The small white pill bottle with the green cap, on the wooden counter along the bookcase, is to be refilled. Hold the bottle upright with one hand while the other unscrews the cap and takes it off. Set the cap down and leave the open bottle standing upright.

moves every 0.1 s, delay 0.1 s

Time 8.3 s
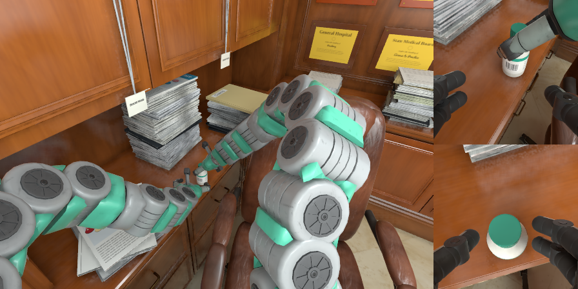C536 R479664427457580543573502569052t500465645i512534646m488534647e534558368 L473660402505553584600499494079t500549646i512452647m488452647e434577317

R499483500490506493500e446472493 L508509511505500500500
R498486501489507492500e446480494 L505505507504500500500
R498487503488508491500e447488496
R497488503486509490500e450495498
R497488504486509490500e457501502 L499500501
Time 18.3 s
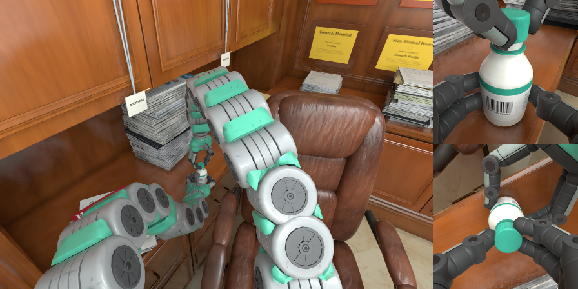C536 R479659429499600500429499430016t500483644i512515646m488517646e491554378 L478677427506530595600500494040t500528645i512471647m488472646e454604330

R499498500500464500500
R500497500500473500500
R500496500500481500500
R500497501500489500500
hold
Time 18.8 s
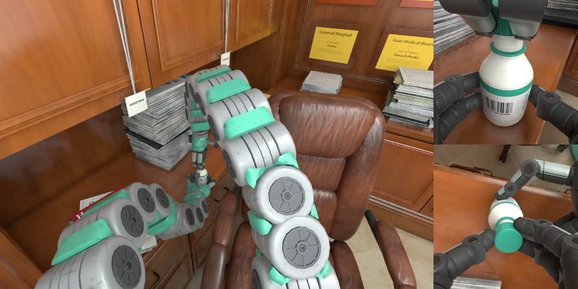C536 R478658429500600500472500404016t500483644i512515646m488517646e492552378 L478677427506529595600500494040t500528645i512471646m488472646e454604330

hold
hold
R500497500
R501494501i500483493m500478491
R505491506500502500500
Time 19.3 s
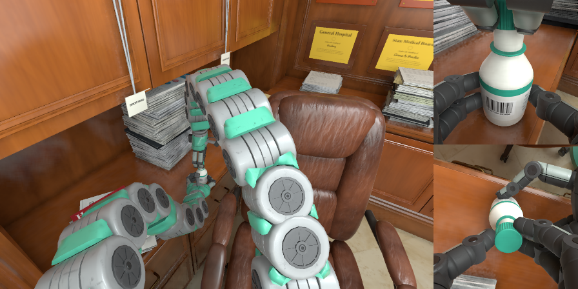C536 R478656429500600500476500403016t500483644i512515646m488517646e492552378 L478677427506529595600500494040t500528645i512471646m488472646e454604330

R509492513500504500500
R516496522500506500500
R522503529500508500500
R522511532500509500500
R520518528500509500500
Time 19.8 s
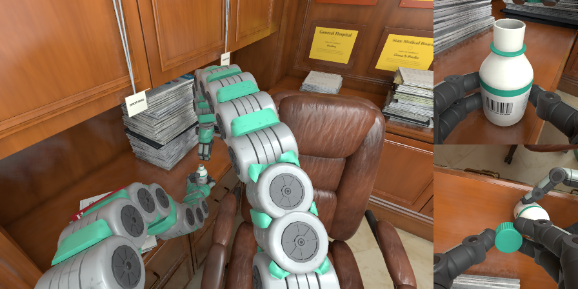C536 R487656441500600500465499406016t500483644i512515646m488517646e500556386 L478677427506529595600500494040t500528645i512471646m488472646e454604330

R515529521501507500500
R511538514501506500500 Lt500479493i500517496m500516496
R507542509501506500500 Lt500493498i500506499m500505499
R505540507501505500500 Lt500501500i500499500m500499500
R503533504500503500500 Lt500501500i500499500m500499500
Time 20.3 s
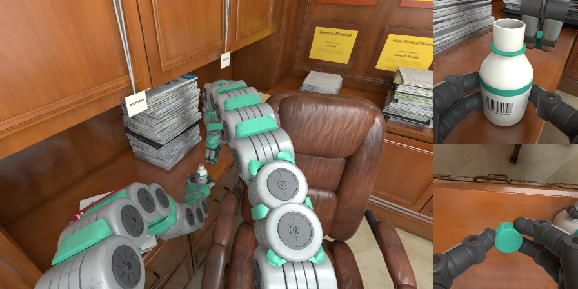C536 R492674448500600500455500411016t500483644i512515646m488517646e503571396 L478677427506529595600500494043t500530645i512470647m488471646e454604330

R502524502500502500500 Lt500501500i500498500m500498500
R501514501 Lt500502500i500498500m500498500
R500508500t500518492i500487495m500483493 Lt500505500i500495500m500494500
R500504500t500506498i500495499m500494498 Lt500512500i500490500m500489500
Rt500499500i500501500m500501500
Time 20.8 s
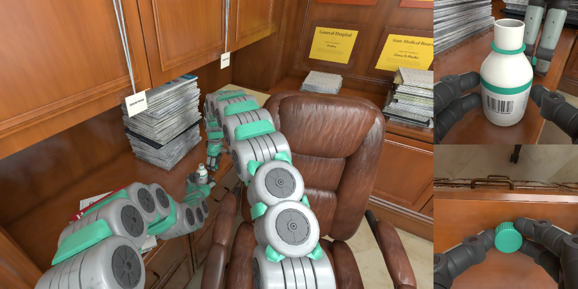C536 R493681449500600500453500412016t500483644i512516646m488517646e504576398 L478677427506529595600500494051t500534645i512466647m488466646e454604330

R500501500t500499500i500501500m500501500 Lt500507500
Rt500499500i500502500m500502500
Rt500498500i500502500m500503500
Rt500495500i500507500m500506500
Rt500493500i500508500m500507500
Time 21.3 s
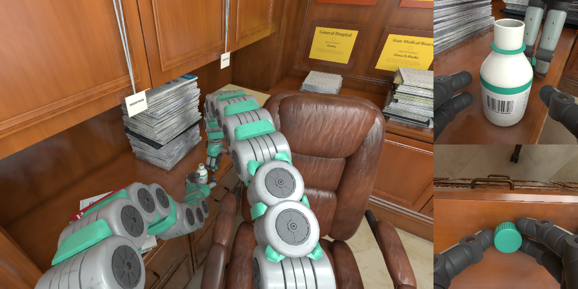C536 R493681449500600500453500412023t500479645i512519646m488520646e504576398 L478677427506529595600500494067t500543645i512459647m488458646e454604330

Rt500492501i500509501m500507501
Rt500493501i500507501m500506501
Rt500495501i500506501
hold
Rt500501500i500499500m500499500
Rt500508498i500493499m500494499
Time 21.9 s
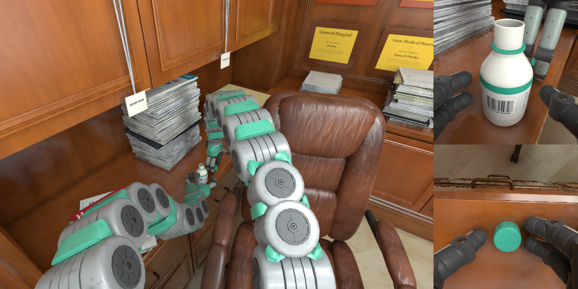C536 R493681449500600500453500412038t500471645i512527646m488527646e504576398 L478677427506529595600500494067t500543645i512459647m488458646e454604330

Rt500515495i500488497m500488497
Rt500517495i500487497m500487497 Lt500503500i500497500m500497500
R500495500t500494502i500505501m500505501 L499498496499500500500t500504500i500495500m500496500
R500488500t500489504m500508502 L499495492497500500500t500502500i500497500m500498500
R500478499t500482503i500516502m500515502 L499491485494500500500t500506500i500494500m500494500
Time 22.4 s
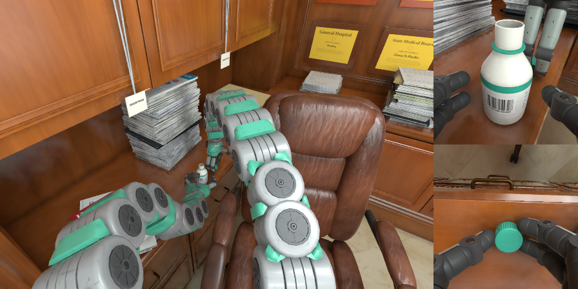C536 R493679449500600500453500412029t500476645i512523646m488523646e504574397 L478676425506531595600500494073t500546645i512455647m488456646e452602330

R501469497t500484501i500515501m500515501 L499488479492500500500t500511500i500489500m500489500
R503460492500500499500m500511500 L499481475492500500500t500513500i500488500m500487500
R505457487499501498500 L498473475493500500500t500509500
R507458482498501498500 L499467475494501500500
R509459479497501498500 L498461476
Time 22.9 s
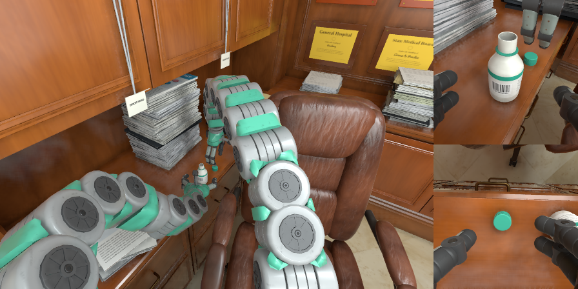C536 R495660444501600499452500412059t500461646i512537647m488538647e504560390 L477665413505542590600500494099t500559645i512443647m488443647e443587323

R511462474496501498500 L499460477498500500500
R513468469494501497500 L498462479498500500500
R514471467493502497500e501477479 L498470484i500499500
R514475469493502497500e500481481 L499481490499500500500
R511481476495502498500e501486486 L499491496
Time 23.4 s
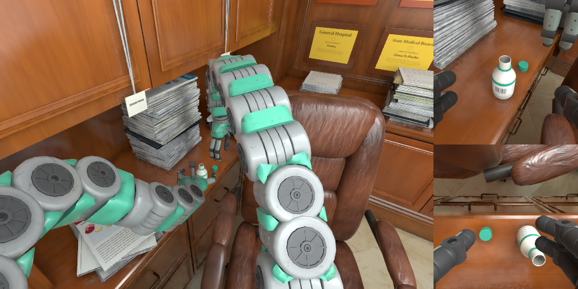C536 R500645430505600492450496413060t500461646i512538647m488538647e505547381 L477650404506545589600500494100t500559645i512442647m488442647e438573316

R507487484496501499500 L500496499
R504495493
hold
hold
hold
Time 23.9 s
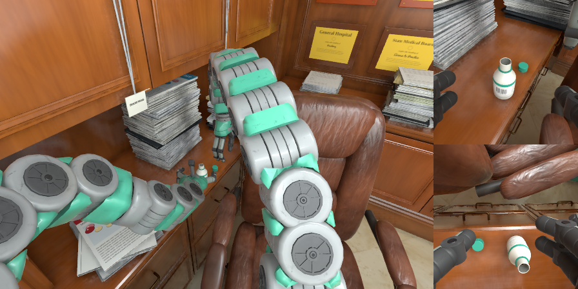C536 R503640424506599488449493414060t500461646i512538647m488538647e506543376 L477648403506545589600499494100t500559645i512442647m488442647e438571315

R500500500
hold
hold
hold
hold
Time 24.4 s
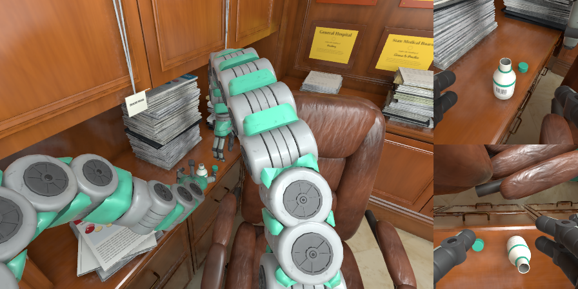C536 R503640424506599488449493414060t500461646i512538647m488538647e506543376 L477648403506545589600499494100t500559645i512442647m488442647e438571315

hold
hold
hold
hold
hold
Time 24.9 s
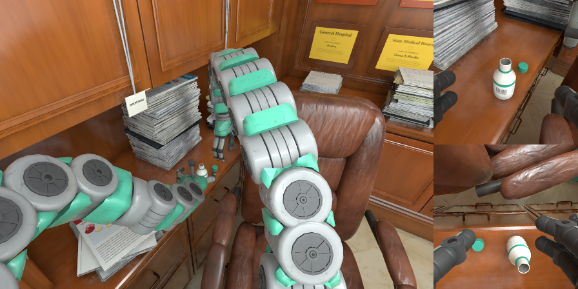C536 R503640424506599488449493414060t500461646i512538647m488538647e506543376 L477648403506545589600499494100t500559645i512442647m488442647e438571315

done
